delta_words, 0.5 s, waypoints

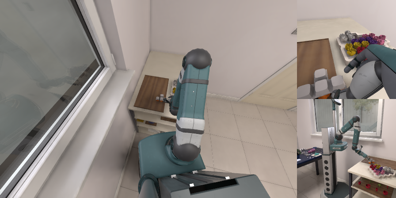R 167 738 499, -44 75 49, 74 0 67, 28, tips 15 17 124, 15 77 125, 7 44 74. Base. Camera 805, 0 83 56, 100 0 0

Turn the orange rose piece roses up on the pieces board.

R right 15 down 24 near 13 tipaway 15 cw 10 tipleft 11 open 1t500500500i500500500m500500500 B500500500
